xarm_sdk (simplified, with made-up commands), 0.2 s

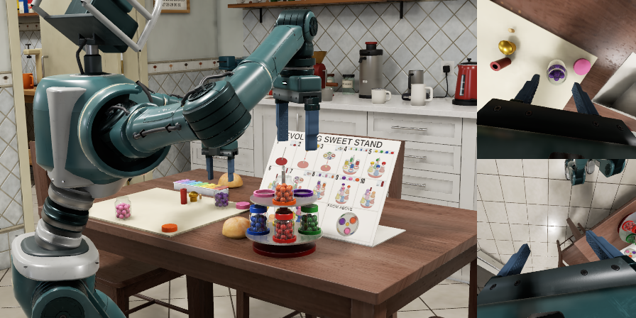R 339 -362 370, -1 0 -100, 0 100 0, 110. L 511 542 109, 0 0 -100, 64 -77 0, 64. Base. Camera -233 -1522 575, 36 92 -18, 93 -37 -2
right.set_servo_cartesian([338.7, -362.1, 370.2, 179.8, -0.5, -180.0])
right.set_gripper_position(850)
left.set_servo_cartesian([511.3, 541.6, 108.7, 179.8, -0.2, 39.7])
left.set_gripper_position(497)
base.move(0.0, 0.0, 0.0)

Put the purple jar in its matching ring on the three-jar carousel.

right.set_servo_cartesian([338.8, -362.0, 370.3, 179.8, -0.5, -180.0])
left.set_servo_cartesian([511.4, 541.3, 103.2, 179.9, -0.3, 39.7])
base.move(0.0, 0.1, 0.0)
